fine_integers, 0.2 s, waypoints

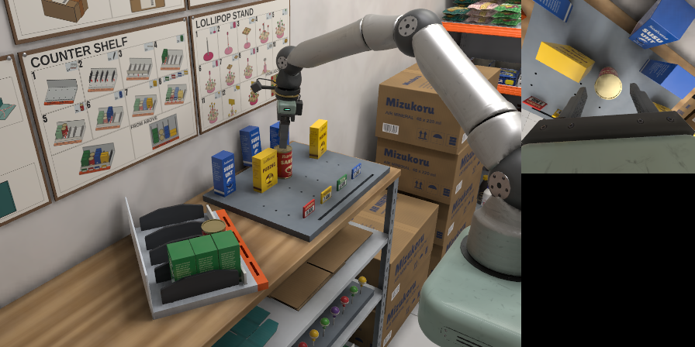R 686 -170 137, 8 6 -99, 61 -80 0, 73. Base. Camera -77 885 688, 56 -69 -45, -79 -61 -3
68594,-16980,13660,-29420,-9942,-1528,7299,0,0,0

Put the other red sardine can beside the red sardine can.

68598,-16977,12558,-29396,-10024,-1526,7299,5,2,0
